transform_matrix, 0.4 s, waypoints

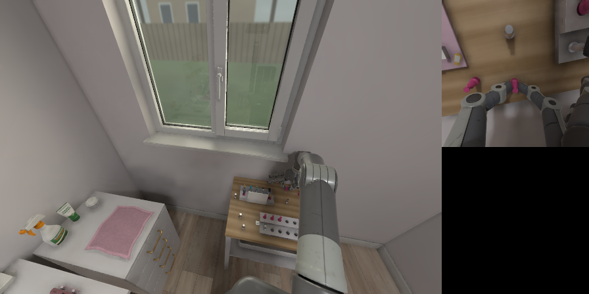R 780 -23 35, 1 6 -100, 8 100 6, 9, tips 0 -18 176, 30 125 157, 0 14 179, -30 125 157. Base. Camera 21 187 891, 74 28 -62, 35 -94 0
matrix: -0.997 0.077 0.006 0.780 0.077 0.995 0.063 -0.023 -0.001 0.063 -0.998 0.035; gripper: 0.009; thumb: 0.000 -0.018 0.176; index: 0.030 0.125 0.157; middle: 0.000 0.014 0.179; ring: -0.030 0.125 0.157
base: 0.000 0.000 0.000

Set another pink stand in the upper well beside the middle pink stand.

matrix: -0.997 0.077 0.006 0.780 0.077 0.995 0.063 -0.023 -0.001 0.063 -0.998 0.046; gripper: 0.000; thumb: 0.000 -0.005 0.170; index: 0.030 0.113 0.167; middle: 0.000 -0.007 0.169; ring: -0.030 0.112 0.167
